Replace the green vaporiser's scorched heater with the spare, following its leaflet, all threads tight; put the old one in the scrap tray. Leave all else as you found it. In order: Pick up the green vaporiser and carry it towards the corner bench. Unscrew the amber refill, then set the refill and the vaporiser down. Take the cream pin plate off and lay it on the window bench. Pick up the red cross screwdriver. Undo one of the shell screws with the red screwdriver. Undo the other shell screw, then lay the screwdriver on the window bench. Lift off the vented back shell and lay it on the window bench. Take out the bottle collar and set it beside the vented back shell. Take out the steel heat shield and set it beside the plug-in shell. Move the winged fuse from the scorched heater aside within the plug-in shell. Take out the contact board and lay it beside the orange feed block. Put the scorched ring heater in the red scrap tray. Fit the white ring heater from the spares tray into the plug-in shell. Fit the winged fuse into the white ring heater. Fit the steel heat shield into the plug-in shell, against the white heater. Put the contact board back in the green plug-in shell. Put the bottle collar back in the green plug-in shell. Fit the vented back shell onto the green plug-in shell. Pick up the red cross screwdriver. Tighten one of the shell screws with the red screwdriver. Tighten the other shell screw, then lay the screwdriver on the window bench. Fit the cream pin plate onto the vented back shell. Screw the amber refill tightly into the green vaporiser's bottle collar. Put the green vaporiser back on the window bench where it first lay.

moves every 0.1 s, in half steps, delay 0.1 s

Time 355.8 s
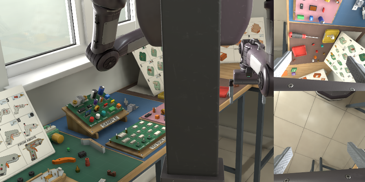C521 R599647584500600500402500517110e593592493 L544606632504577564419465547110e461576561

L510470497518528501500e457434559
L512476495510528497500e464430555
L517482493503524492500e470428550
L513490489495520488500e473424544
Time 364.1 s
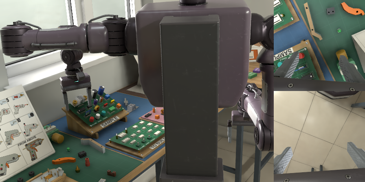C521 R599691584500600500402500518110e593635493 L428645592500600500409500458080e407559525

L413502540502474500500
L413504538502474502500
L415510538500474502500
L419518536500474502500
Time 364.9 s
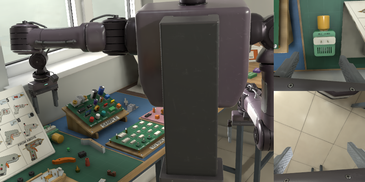C521 R599691584500600500402500517110e593635493 L395655608500600500432500427080e410562540

L500544498500488502500
L502532496500492502500
L502516498
hold
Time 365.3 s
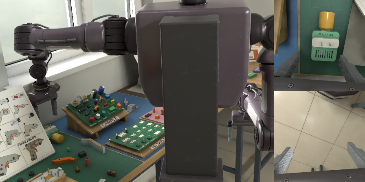C521 R599691584500600500402500517110e593635493 L394664608500600500438500422080e411564542

hold
L492516493
L485536491500498500500
L486548493
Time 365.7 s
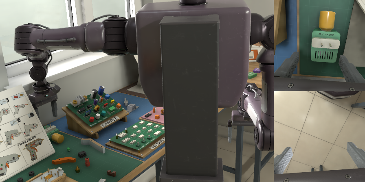C521 R599691583500600500402500517110e593635493 L393666608500600500438500422080e411564543

L490552495
L496548496
L500540496
L502530498
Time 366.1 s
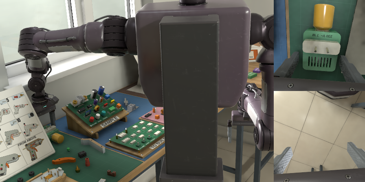C521 R599691584500600500402500517110e593635493 L391679607500600500439500421080e413569548

L502522498
L500510498
hold
hold
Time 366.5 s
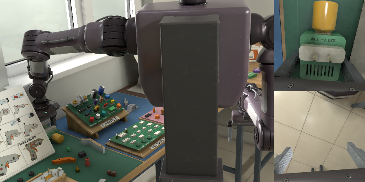C521 R599691584500600500402500517110e593635493 L391683607500600500439500421080e414570549

L502498498500500500460
L502498498500500500460
L502498498500500500460
L502498496502500500460
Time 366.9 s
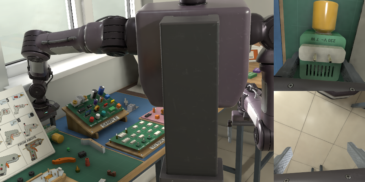C521 R599691584500600500402500517110e593635493 L391683607500600500439500421066e414570550

L502496498502500500490
L500498498500500500490
L502498500500500500490
L502498498
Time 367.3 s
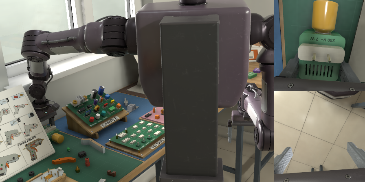C521 R599691584500600500402500517110e593635493 L391683607500600500439500421066e414570549

hold
hold
hold
hold
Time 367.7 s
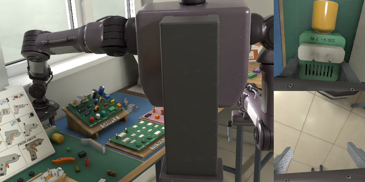C521 R599691584500600500402500517110e593635493 L391683607500600500439500421066e414570549

R502498500
R501494512504500498500
R500484530510500497500
R498474552519498493500
